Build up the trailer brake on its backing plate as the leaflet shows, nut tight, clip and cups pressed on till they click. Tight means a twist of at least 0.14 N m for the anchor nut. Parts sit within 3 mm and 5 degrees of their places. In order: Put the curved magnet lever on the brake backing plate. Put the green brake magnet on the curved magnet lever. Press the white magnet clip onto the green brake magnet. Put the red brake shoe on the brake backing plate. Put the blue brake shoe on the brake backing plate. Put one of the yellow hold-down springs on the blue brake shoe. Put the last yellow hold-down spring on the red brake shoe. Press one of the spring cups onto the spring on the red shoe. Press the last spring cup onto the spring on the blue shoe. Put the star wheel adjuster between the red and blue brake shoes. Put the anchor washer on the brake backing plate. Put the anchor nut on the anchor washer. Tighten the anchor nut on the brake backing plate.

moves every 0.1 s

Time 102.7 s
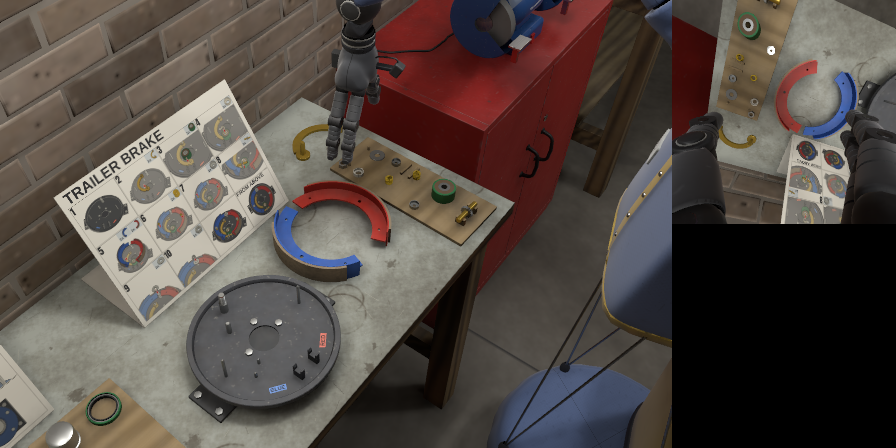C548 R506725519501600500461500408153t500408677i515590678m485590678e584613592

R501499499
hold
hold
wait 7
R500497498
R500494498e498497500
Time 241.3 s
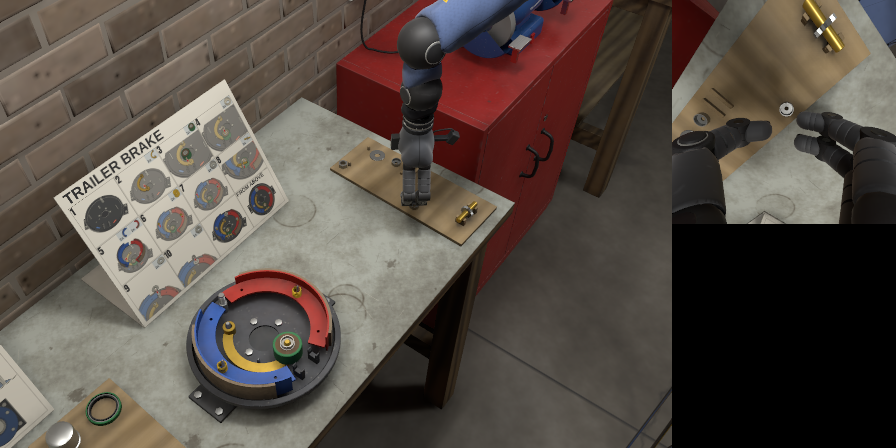C548 R535770518500600500504500400027t500475659i515523660m485523660e623636560

hold
hold
R504507498
R506514498
R506518498500501500500
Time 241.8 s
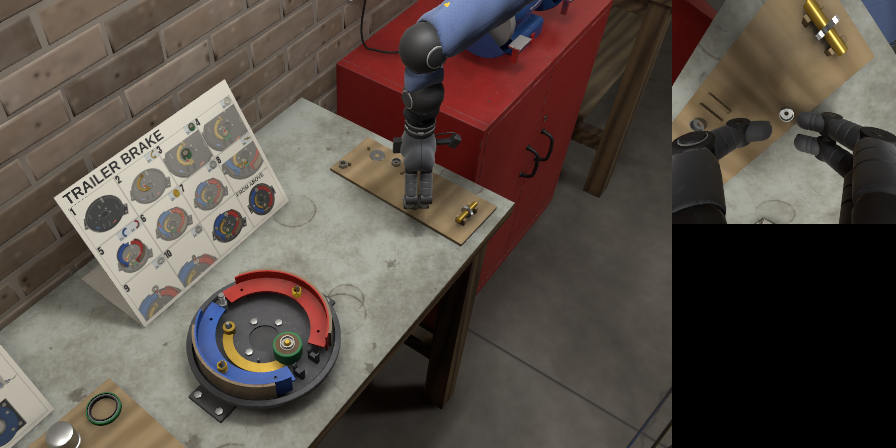C548 R537773518500600500503500400027t500475659i515523660m485523660e623638560

R505518498
R503515498
R501509499
R501504499
hold
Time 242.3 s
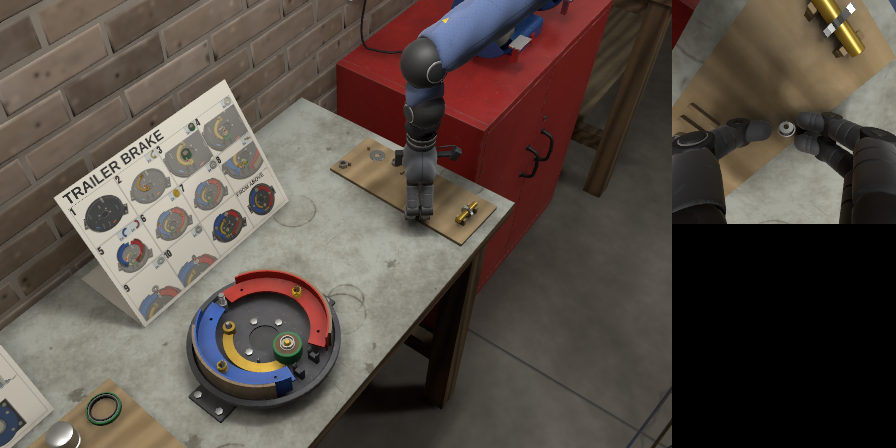C548 R538781518500600500503500400027t500475659i515523660m485523660e622642559

hold
Rt500504500i500496500m500495500
Rt500505500i500495500
Ri500495500m500495500
Rt500503500i500495500m500495500
Rt500503500i500495500m500495500
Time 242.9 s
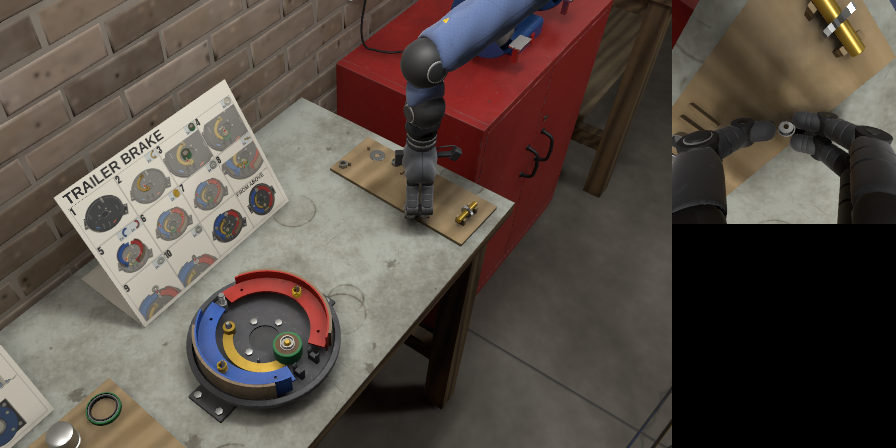C548 R538781518500600500503500400016t500479659i515518660m485518660e622642559

Rt500503500i500495500m500495500
Rt500504500i500495500m500495500
Rt500499500i500499500m500495500
Rt500503498i500497498m500497498
Rt500507495i500494496m500494496
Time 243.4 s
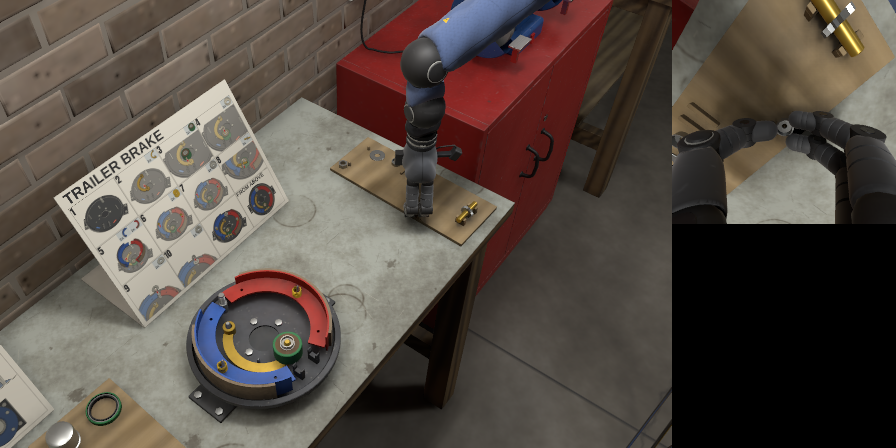C548 R538781518500600500503500400010t500481659i515514661m485513661e623642559

hold
hold
R495485492500499500500t500508497i500493497m500494497
R488473484
R475472470499497500500m500493496e473490490
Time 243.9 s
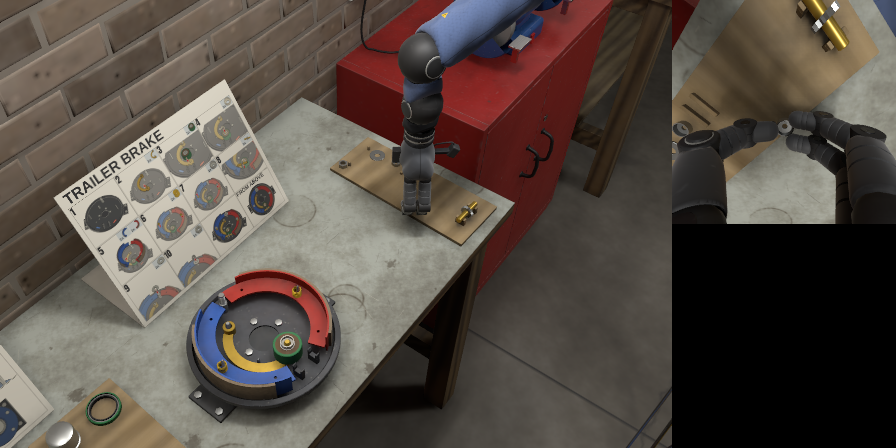C548 R535776515500600500504500400009t500482658i515514661m485513661e621640559

R465478458499495499500t500509495i500491495m500492495e456491482
R460484453499494499500m500491495
R459486453499493500500
R461486453498492500500
R461486454498492500500e454497471
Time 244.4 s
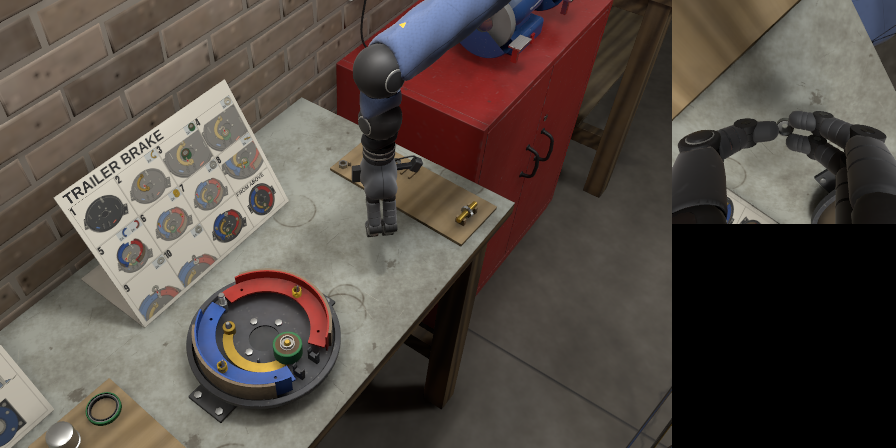C548 R513767490501600497516497401009t500482658i515514661m485513661e596637547

R461487453499491500500e454496468
R460487452499491500500e456497466
R460488452498492500500t500510495i500490494m500491494e458499465
R459486452498493500500
R462489454499494500500
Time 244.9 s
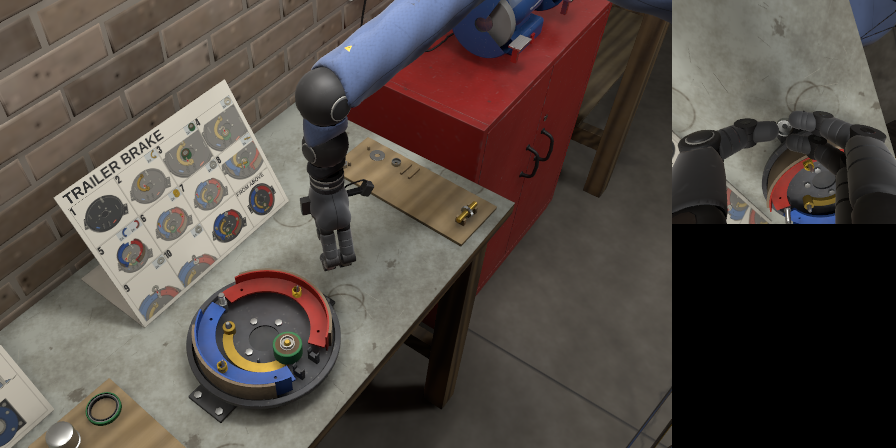C548 R491761464503600494531493405009t500482658i515514661m485513661e571635527

R465491458499494501500
R473498467500496501500
R483503478500498501500
R492503488
hold
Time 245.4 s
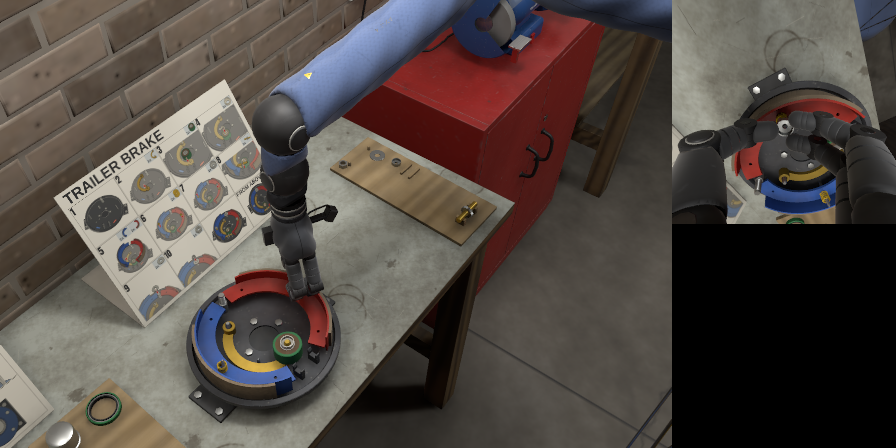C548 R477760449503600493537493407009t500482659i515514661m485513661e559636513

R501499499
R501499499500500500500
hold
hold
R500500499
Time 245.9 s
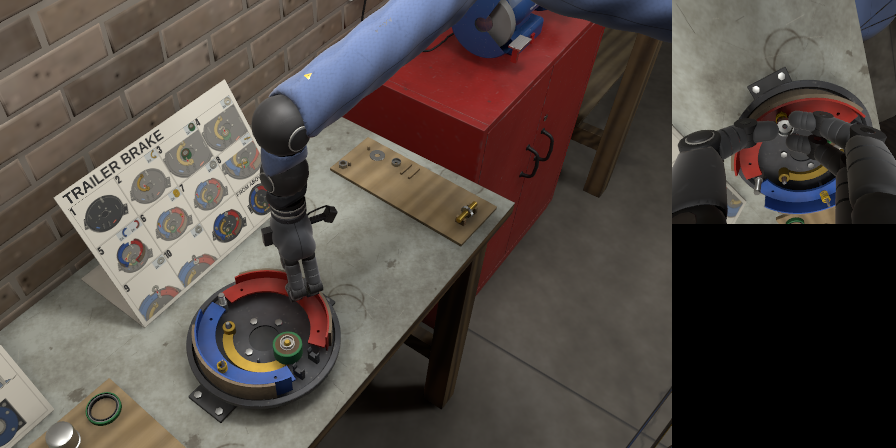C548 R477761449503600493537493408009t500482659i515514661m485513661e559637513

R500501499
R500503499e497500496
R500504499e497501496
R501504499
R501498499
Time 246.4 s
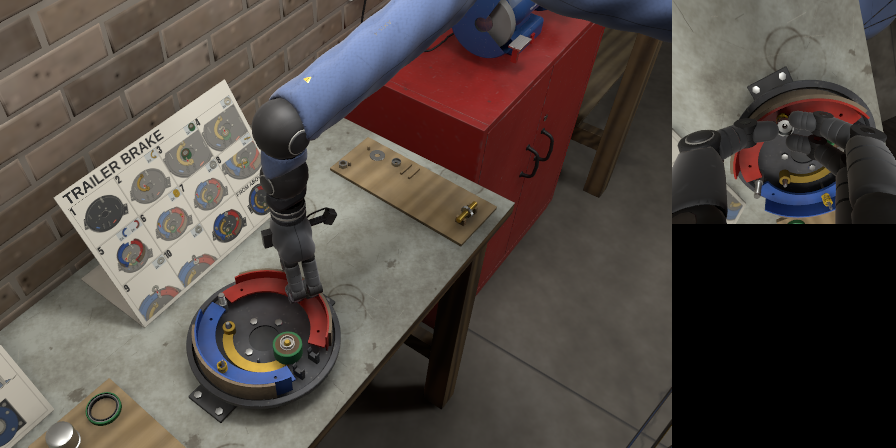C548 R477762449503600493537493408009t500482658i515514660m485513661e558637512

hold
hold
hold
hold
hold
Rt500508496i500491495
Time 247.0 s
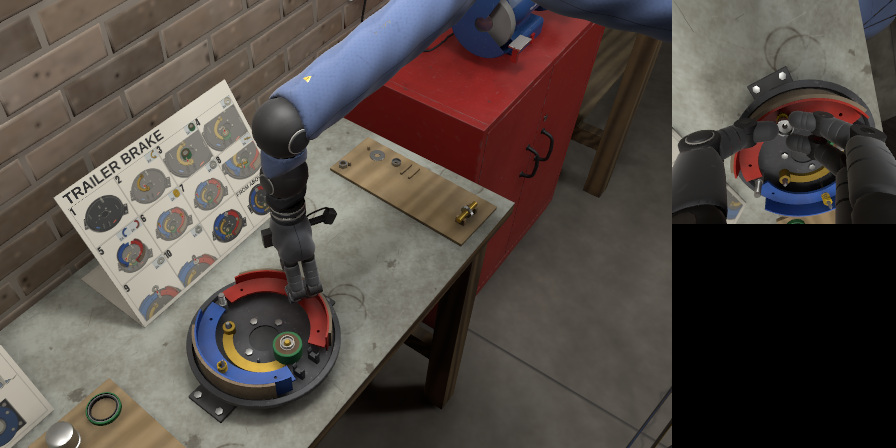C548 R477762449503600493537493408009t500482659i515514660m485513661e558636512

R501500499t500507497i500492496m500493496
hold
R500501498
hold
Rt500508496m500492495
R500501499t500509495i500491495m500491494
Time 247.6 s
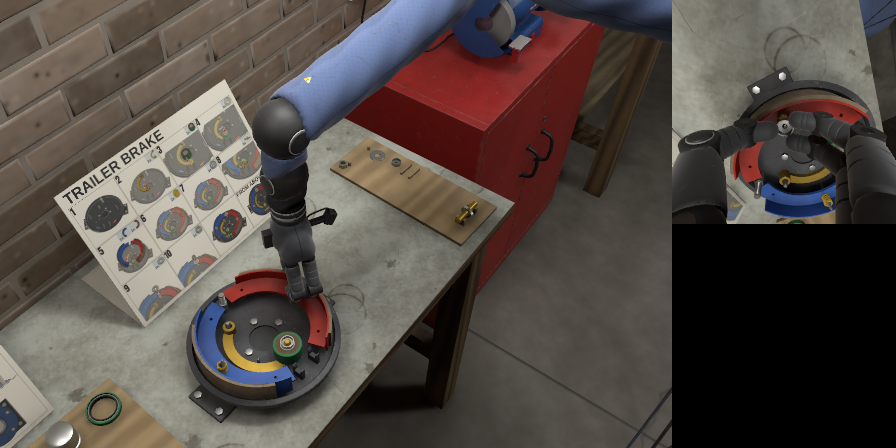C548 R477762449503600493537493408009t500482659i515514660m485513661e558637512

Rt500510495i500490495m500490494
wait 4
R500501498
hold
R500502499
R501502499
hold
Rt500509496i500491496m500491495
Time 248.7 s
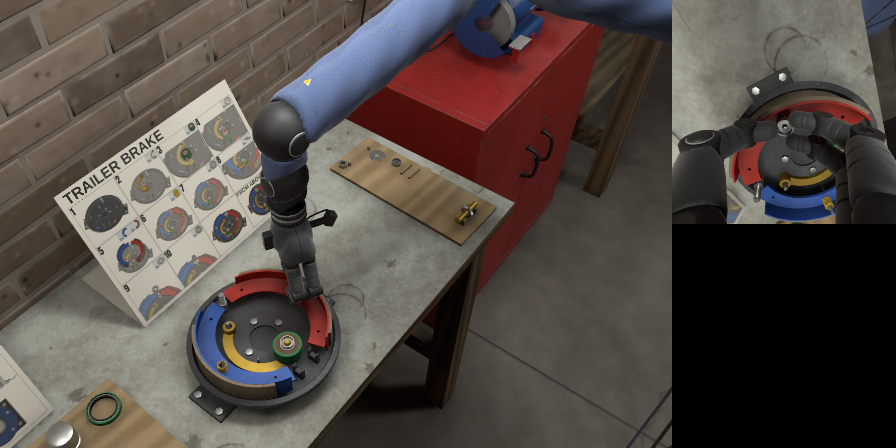C548 R477763449503600493537493408009t500482659i515514660m485513661e558637512

R501499499t500507497i500493496m500493495
R501500499t500508496i500492496m500492495
R501502498t500507497
R501503498
R501505498t500508496
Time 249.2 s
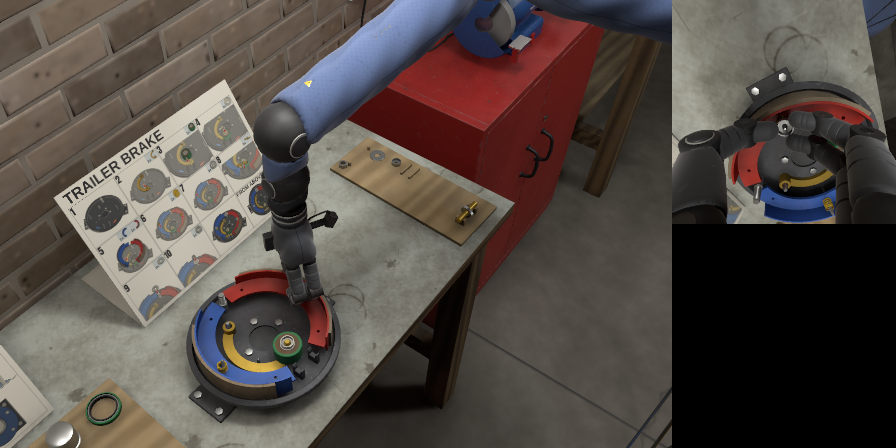C548 R477764449503600493537493408009t500482659i515514660m485513660e558638512

R501506498t500509496i500491495m500491495
Rt500510495i500490494m500490494
R501506499501500500500i500490495
R501506498t500510496
R501506498t500510495m500490495
